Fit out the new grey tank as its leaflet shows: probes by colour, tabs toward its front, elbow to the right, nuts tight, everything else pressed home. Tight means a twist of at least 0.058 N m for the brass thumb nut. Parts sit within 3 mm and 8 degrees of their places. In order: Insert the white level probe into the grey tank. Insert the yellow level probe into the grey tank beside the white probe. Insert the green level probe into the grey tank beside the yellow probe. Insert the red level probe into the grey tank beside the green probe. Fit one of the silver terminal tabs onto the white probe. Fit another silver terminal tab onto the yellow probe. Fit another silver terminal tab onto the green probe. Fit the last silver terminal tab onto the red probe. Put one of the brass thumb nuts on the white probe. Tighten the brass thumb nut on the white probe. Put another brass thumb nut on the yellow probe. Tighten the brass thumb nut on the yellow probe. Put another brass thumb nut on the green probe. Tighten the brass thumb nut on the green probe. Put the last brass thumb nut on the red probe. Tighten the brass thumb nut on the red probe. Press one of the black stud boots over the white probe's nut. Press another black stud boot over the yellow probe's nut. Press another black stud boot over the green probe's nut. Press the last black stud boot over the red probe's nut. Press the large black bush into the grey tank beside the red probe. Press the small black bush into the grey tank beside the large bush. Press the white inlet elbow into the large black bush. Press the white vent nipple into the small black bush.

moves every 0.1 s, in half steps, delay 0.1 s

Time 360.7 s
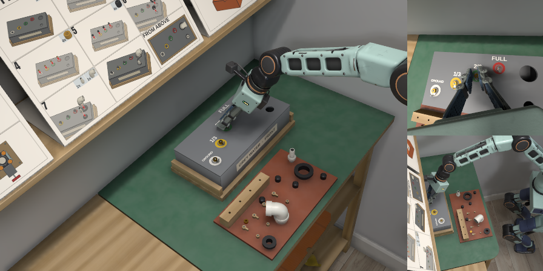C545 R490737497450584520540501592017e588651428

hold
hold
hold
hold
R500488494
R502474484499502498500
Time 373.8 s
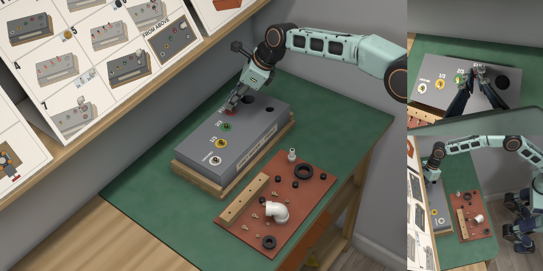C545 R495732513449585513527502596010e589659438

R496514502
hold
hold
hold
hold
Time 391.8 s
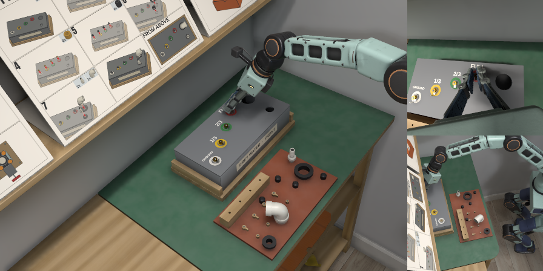C545 R495736514452585522544501590010e587657435

R502500499499596498500
R502498499499592498500
R502498499502582499500
R502498499502564499500
R499498498500542500510
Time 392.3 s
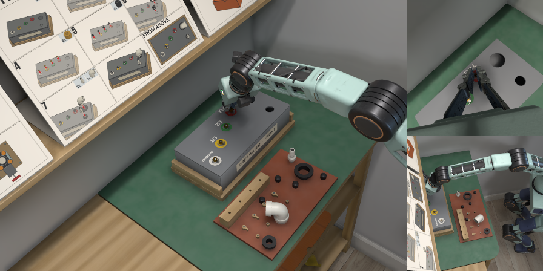C545 R495737514486585550597501526010e565661415

R499498498500516500507
R499498498500490500500
R500500500500464500500
R501500502500440500500
R500500500498422501500
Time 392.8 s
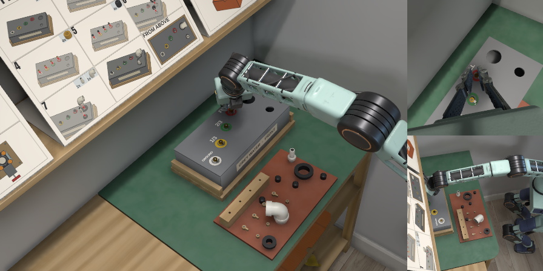C545 R495737513490585551598500519017e563663415

R500500500498410501500
R500500500499404503500e591480579
R499498498499402503500
R497498499499402503500
R498498501499412503500
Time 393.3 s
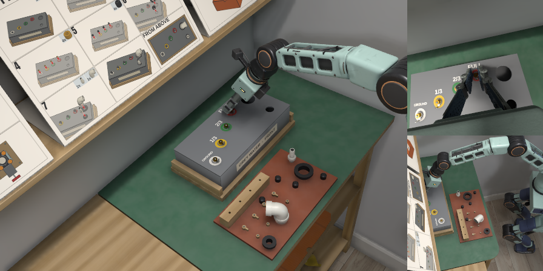C545 R495736513455585527552501585017e584656431

R501498502499428503500
R500500500499448503500
R500502500499474503483
R500502500498502501500
R500500500500528500500
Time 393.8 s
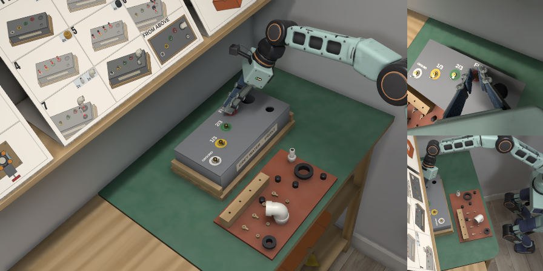C545 R495736514446584498498501600017e590669448

R500500500500554500500
R500500500499572498500
R500502500499586498500
R502502499499592498500
R502502499499594498500
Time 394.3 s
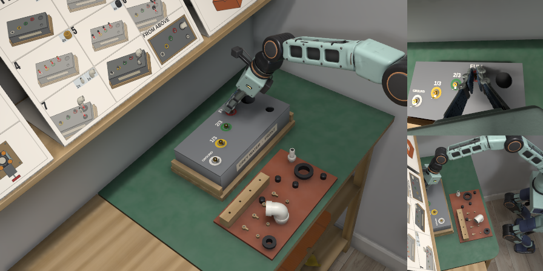C545 R495736514453585525549501587010e586656433

R502500499499596498500
R500500500499588498500
R500498500502578499500
R500498500502558499500
R499498498502536499510
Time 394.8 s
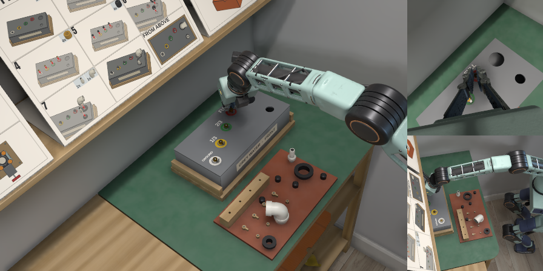C545 R495737514488585551598500522010e563663415

R500498500501508502507
R500498500501482502500
R502500499498456501500
R500502500498434501500
R500502500498418501500
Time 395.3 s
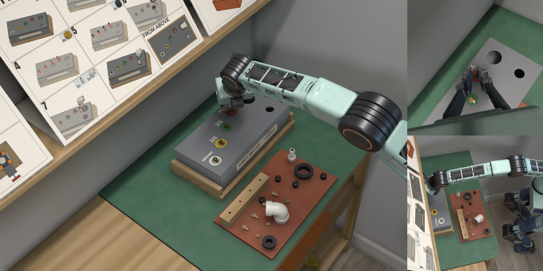C545 R495737513488585551597500522017e563663415

R499502498500408500500
R499500498500404500500
R500498500499402503500
R498496501499406503500
R499496503499416503500
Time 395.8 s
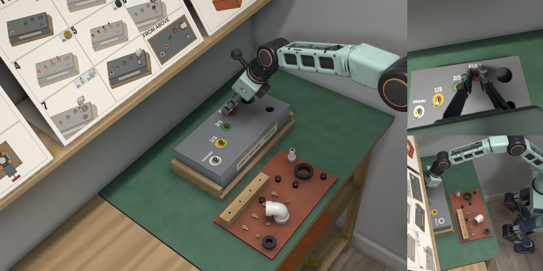C545 R495736513454585525548500588017e586656433

R500498500499432503500
R503502501497454503483
R500502500498484501500
R500502500500510500500
R500502500500536500500
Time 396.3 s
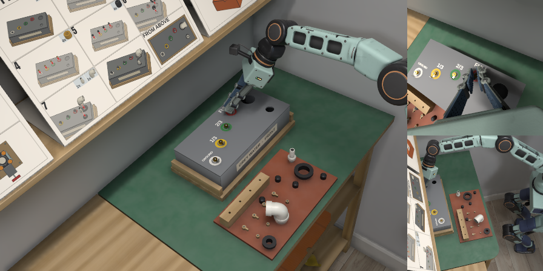C545 R495735514446584499499501600011e590670448

R500502500500560500500
R500502500499578498500
R500504500499590498500
R501504502499594498500
R503504501497594499500
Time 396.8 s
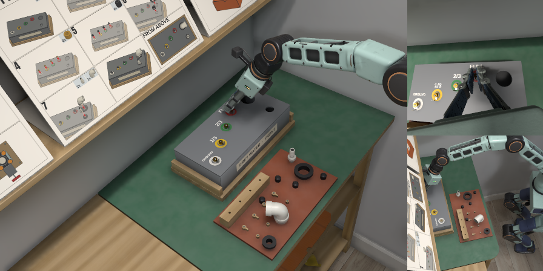C545 R495736513455585528554501584010e585655432

R503502501497592499500
R500502500499586498500
R500500500502576499500
R499500498502552499500
R499500498500528500510
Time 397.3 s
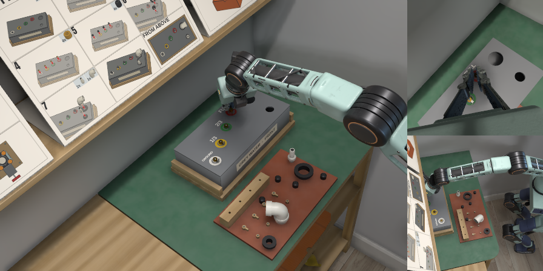C545 R495736514490585551598501518010e563664415

R499500498500500500507
R500500500500474500500
R501500502500448500500
R502502499500428500500
R499500498498416501500
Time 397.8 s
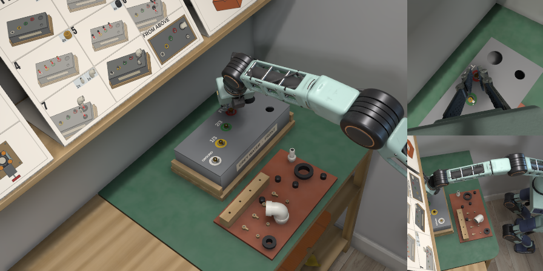C545 R495737514486585550597500526017e565662416

R499500498498410501500
R501498502499406503500e585496586
R498498501499404503500
R498496501499410503500
R500498500499418503500
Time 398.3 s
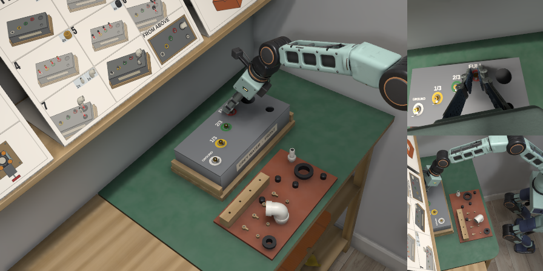C545 R495736513453585524545500589017e586657434

R500500500499438503500
R501502502498460501500
R500502500498480501500
hold
hold
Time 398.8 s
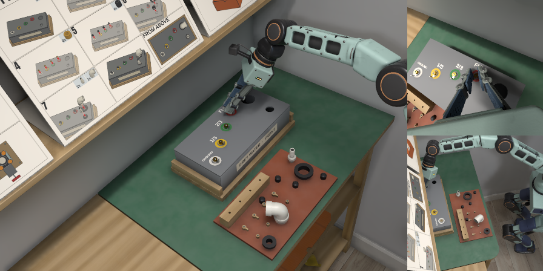C545 R495736514446584498497501600017e589670448

R500498500500512500483
R500500500500526500500
R500498500500546500500
R500500500499566498500
R500502500499582498500
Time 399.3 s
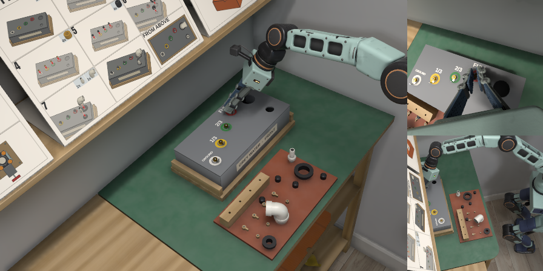C545 R495736514447584508516501599011e590663443

R502502499499592498500
R502502499499596498500
R502502499499594498500
R502500499500590500500
R502500499500582500500
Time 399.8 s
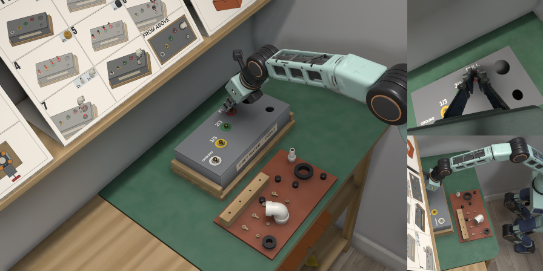C545 R495736514471585544584501554010e573656420

R500500500500566500500
R500500500502544499510
R499500498502518499507
R499500498500490500500
R500500500498462501500
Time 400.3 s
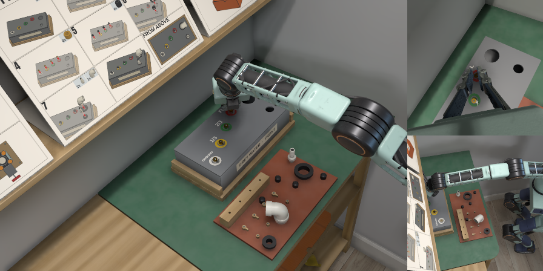C545 R495737513497585553600500506019e559668414

R503500501500440500500
R500500500500424500500
R499500498498410501500
R500500500498406501500
R500498500499404503500
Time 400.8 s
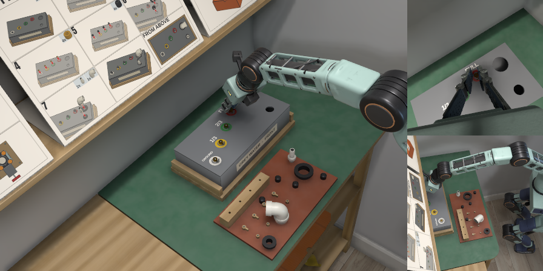C545 R495737513469585542581500559017e575656421

R497496499499406503500
R499496503499414503500
R501498502499426503500
R501500502499446503500
R501502502498470501483
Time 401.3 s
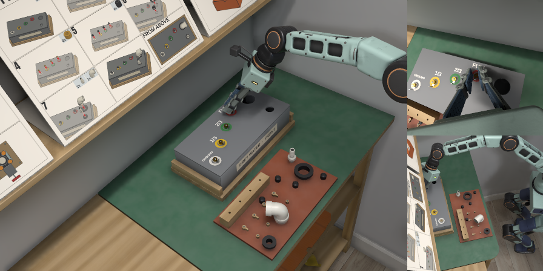C545 R495736513447585506512500599017e590664444

R500502500498498501500
R499502498500526500500
R500500500500552500500
R500500500500572500500
R502500499499586498500
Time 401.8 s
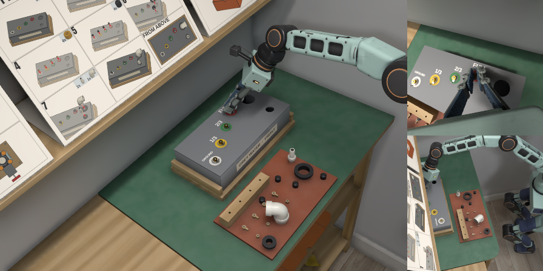C545 R495736514447584509519501598011e590663443

R502502499499592498500
R503502501499594498500
R503500501497594499500
R500500500499588498500
R500498500502580499500
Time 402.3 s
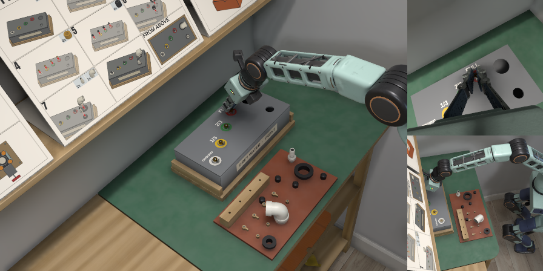C545 R495737514473585545586501550010e573656420

R500498500502562499500
R499498498500538500510
R499498498501510502507
R499498498501486502500
R502500499500458500500
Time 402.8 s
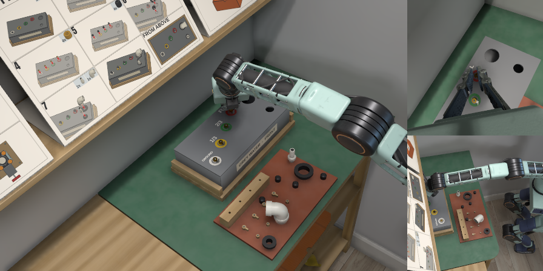C545 R495736513497585552600500506018e560668415

R501502502500436500500
R500502500498420501500
R500502500498410501500
R500498500498406501500e589482580
R499498498499404503500
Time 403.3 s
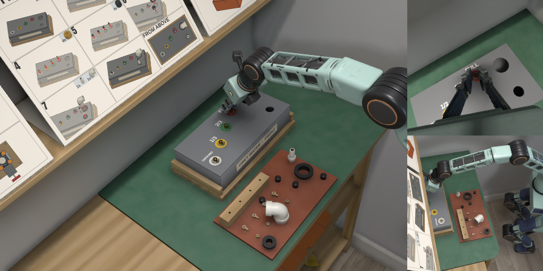C545 R495737514468585541579500562017e576655423

R497498499499406503500
R501498502499414503500
R498498501499430503500
R500500500499450503500
R500502500498476501483
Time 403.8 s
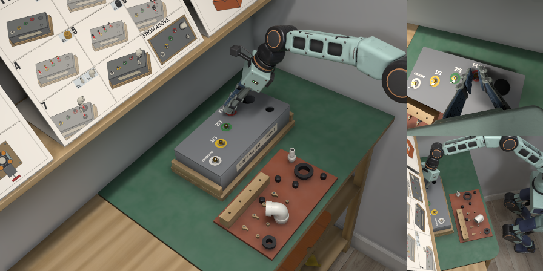C545 R495736514447585505511500599017e590665445

R500500500498504501500
R499500498500532500500
R500500500500556500500
R500500500500574500500
R500502500499588498500
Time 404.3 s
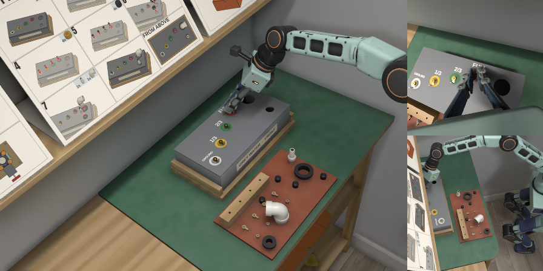C545 R495736514448584511522501598011e590662442

R500502500499594498500
R503502501497596499500
R502500499500594500500
R500500500500586500500
R500498500500576500500
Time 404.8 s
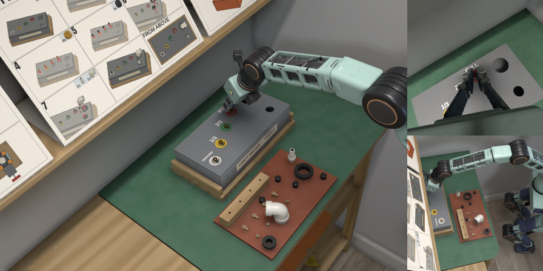C545 R495737514475585546589501546010e571657419

R500498500500556500500
R499498498502534499510
R499498498500506500507
R500500500500480500500
R503502503500452500500
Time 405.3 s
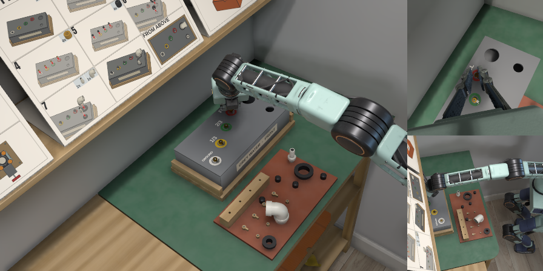C545 R495736513497585552600500506018e559668415

R500502500500432500500
R500500500499416503500
R499500498498408501500
R500498500498406501500
R497498499499404503500
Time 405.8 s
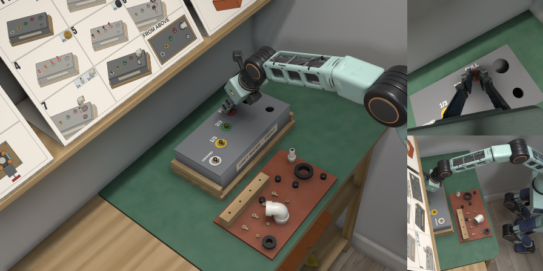C545 R495737514466585540577500564018e577655423

R498496501499408503500
R501498502499416503500
R500500500499434503500
R501502502499454503500
R500500500498476501500
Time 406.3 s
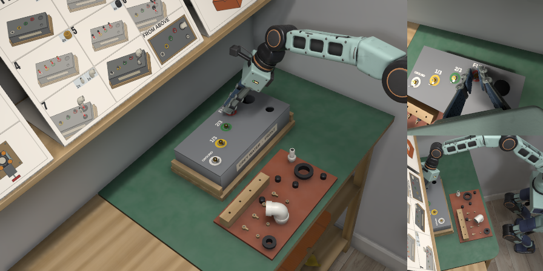C545 R495736514447585504509500600018e591666445

hold
hold
R499500498500502500483
R500502500500512500500
R500502500500526500500
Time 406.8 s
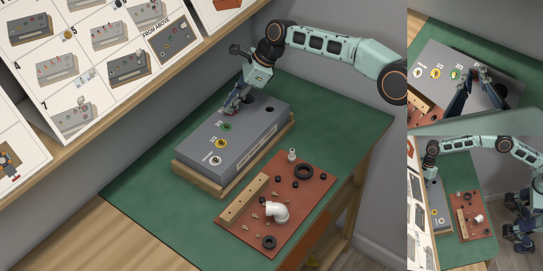C545 R496736514446584498499501600015e590670448

R500502500500548500500
R499502498500568500500e480436430
R499504498499580498500
R502504499497590499500
R502504499497594499500
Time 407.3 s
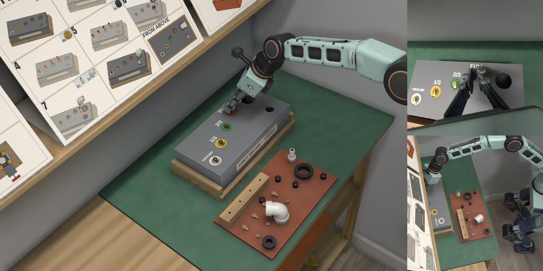C545 R495736514452584524547501589010e586656434

R502504499497594499500
R499502498499590498500
R499502498499584498500
R499500498500566500500
R499500498501544502510
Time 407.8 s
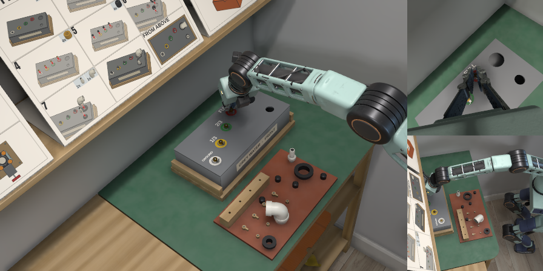C545 R495737514488585550597500523010e564662415

R499500498501518502507
R499500498500490500500
R500500500500462500500
R500500500500440500500
R500502500500422500500
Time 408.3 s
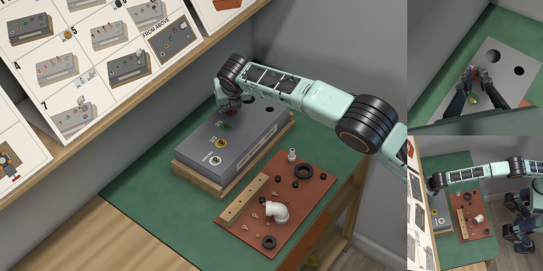C545 R495737513491585552599500517017e562664414

R500502500498412501500
R500500500498408501500
R498496501499404503500
R498496501499406503500
R501496502499414503500
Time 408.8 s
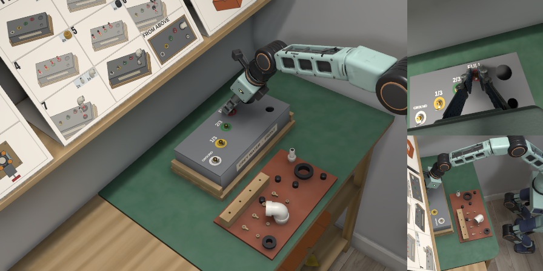C545 R495737513456585529556500583017e584655431

R500500500499426503500
R500500500499448503500
R501502502498472501483
R500500500498500501500
R500502500498526501500
